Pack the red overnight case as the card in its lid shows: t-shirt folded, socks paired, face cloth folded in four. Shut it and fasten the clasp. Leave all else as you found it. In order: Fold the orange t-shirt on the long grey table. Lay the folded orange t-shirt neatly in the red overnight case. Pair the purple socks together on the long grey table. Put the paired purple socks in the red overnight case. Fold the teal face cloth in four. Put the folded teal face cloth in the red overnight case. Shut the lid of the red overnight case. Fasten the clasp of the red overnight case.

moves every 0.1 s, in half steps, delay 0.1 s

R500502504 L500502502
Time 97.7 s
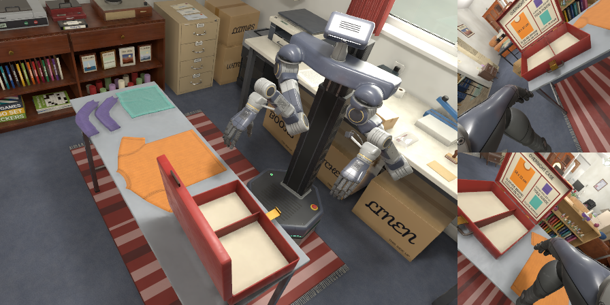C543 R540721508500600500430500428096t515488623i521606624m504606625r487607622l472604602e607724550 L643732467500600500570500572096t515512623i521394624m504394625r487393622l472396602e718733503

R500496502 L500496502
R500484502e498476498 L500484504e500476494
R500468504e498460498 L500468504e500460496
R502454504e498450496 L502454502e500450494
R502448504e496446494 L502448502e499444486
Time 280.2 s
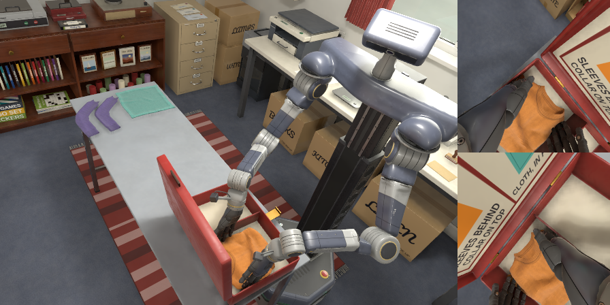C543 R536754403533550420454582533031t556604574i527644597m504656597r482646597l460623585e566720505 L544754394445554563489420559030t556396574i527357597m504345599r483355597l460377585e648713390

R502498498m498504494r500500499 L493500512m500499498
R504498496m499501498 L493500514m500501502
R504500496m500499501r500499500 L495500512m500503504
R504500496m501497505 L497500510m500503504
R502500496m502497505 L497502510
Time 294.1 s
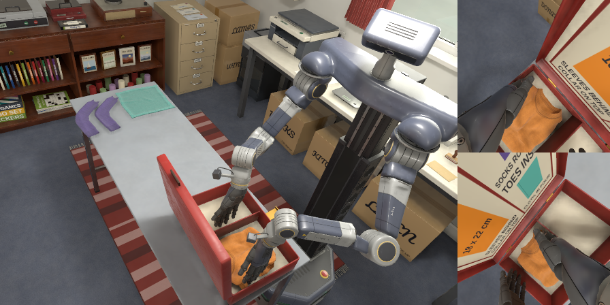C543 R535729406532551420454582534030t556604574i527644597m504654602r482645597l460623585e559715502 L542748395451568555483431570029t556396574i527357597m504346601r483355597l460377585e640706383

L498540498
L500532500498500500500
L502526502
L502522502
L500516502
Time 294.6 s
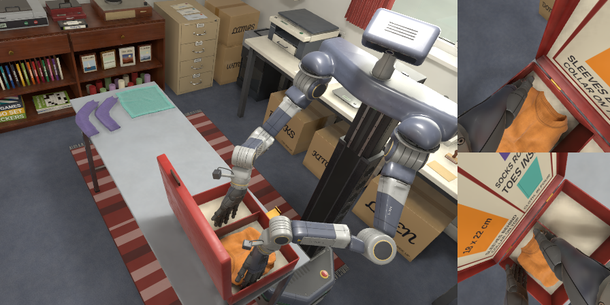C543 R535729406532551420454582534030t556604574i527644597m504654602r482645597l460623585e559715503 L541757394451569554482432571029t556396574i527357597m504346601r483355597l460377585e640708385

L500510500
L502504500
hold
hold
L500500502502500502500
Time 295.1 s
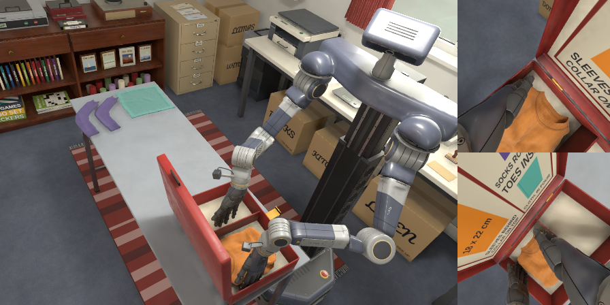C543 R535729406532551420454582534030t556604574i527644597m504654602r482645597l460623585e559715503 L541759394451569553482432571029t556396574i527357597m504346601r483355597l460377585e640708386

L500500502504500502500
L502500502506500502500
L502500502508500505500
L500498500508500507500
L500496500510500507500
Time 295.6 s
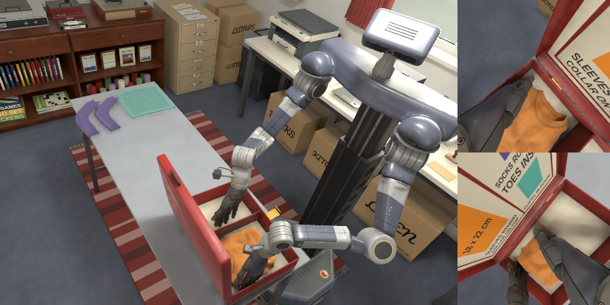C543 R535729406532551420454582534030t556604574i527644597m504654602r482645597l460623585e559715503 L541758394448564557485427567029t556396574i527357597m504346601r483355597l460377585e642709386

L502492502514500507500
L502490502515500509500m500501501e512500497
L502490502515500509500
L502490502515500509500
L502492500517500509500
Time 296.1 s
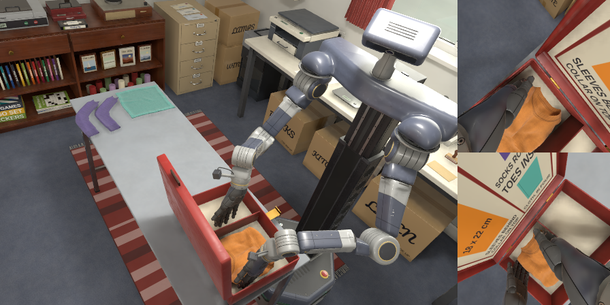C543 R535729406532551420454582534030t556604574i527644597m504654602r482645597l460623585e559715503 L541755394444551565491418556029t556396574i527357597m504347602r483355597l460377585e646710387

L502492500515500509500
L502494500513500509500
L500494500511500509500
L500496502510500507500
L502498502508500505500
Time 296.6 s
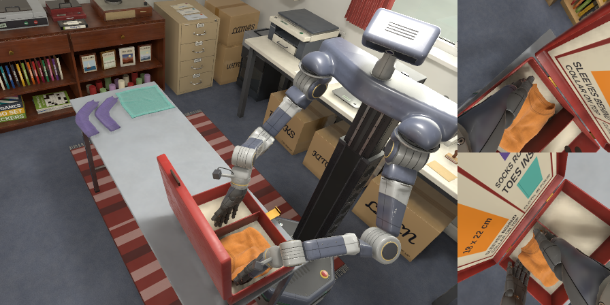C543 R535729406532551420454582534030t556604574i527644597m504654602r482645597l460623585e559715503 L541752394440538571498411546029t556396574i527357597m504347602r483355597l460377585e648712389

L502498500506500502500
L502500500504500502500
hold
hold
hold
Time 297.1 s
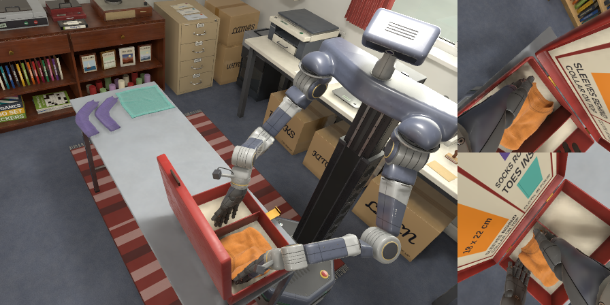C543 R535729406532551420454582534030t556604574i527644597m504654602r482645597l460623585e559715503 L541752394440534572499410543029t556396574i527357597m504347602r483355597l460377585e648713390

L502496502
L502490502
L502486500
L502484500
L506482498
L508480495
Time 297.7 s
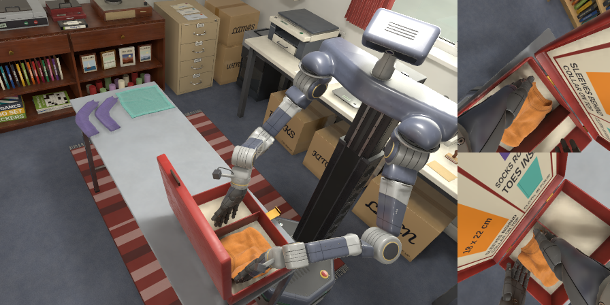C543 R535729406532551420454582534030t556604574i527644597m504654602r482645597l460623585e559715503 L541749394440535572499410543029t556396574i527357597m504347602r483355597l460377585e649712389

L512474495e507490486
L514470497498500500500
L514466499496500498500
L514464503494500496500
L512460505492500495500
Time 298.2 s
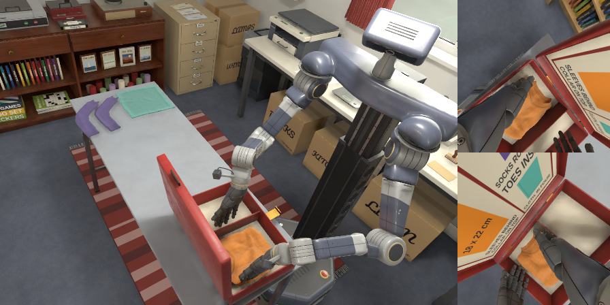C543 R535729406532551420454582534030t556604574i527644597m504654602r482645597l460623585e559715503 L544740393440537571498411545029t556396574i527357597m504347602r483355597l460377585e651710387

L512462507492500495500
L511464509492500495500
L511468511494500498500
L509472511494502498500e497484482
L509476509494502498500
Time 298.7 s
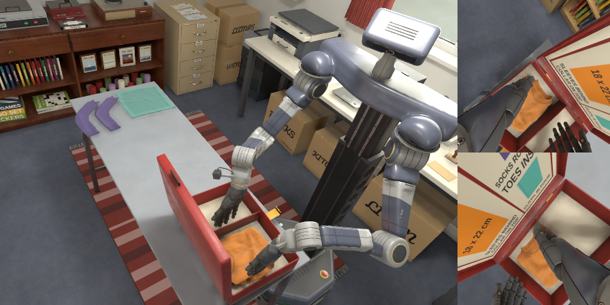C543 R535729406532551420454582534030t556604574i527644597m504654602r482645597l460623585e559715503 L547731394441544568494414551029t556396574i527357597m504347602r483355597l460377585e651708383

L507480509496500498500
L507484509496500498500
L505488508
L503490508498500498500
hold
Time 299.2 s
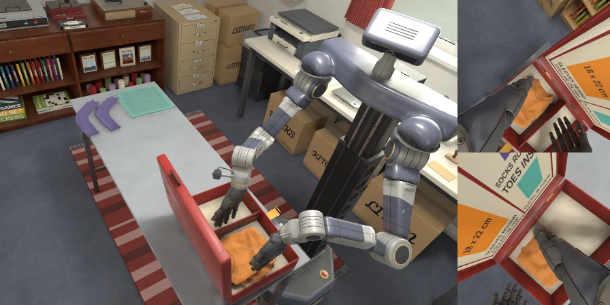C543 R535729406532551420454582534030t556604574i527644597m504654602r482645597l460623585e559715503 L549726396443548567493416554029t556396574i527357597m504347602r483355597l460377585e650706381

hold
hold
R500498506504496500500 L504498498498502498500
R499494510506494500500 L506496496496506496500
R499494512506494500500 L506496496496506496500
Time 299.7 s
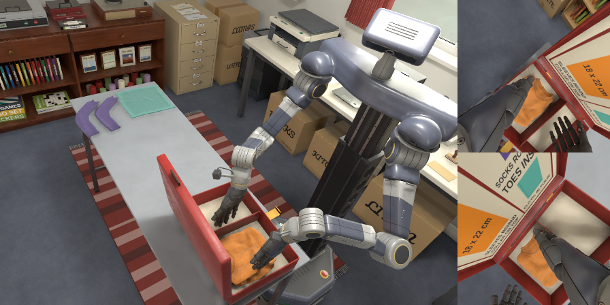C543 R535728407534553422453581535030t556604574i527644597m504654602r482645597l460623585e558715502 L549725396444550566492417555029t556396574i527357597m504347602r483355597l460377585e649705380

R499494512506492500500 L508496499496506494500
R497494510506492500500 L508496497496506494500
R497494510506492500500 L508496495496506494500
R497494512506492500500 L508494497496506494500
R499494512508490501500 L508494497496506494500
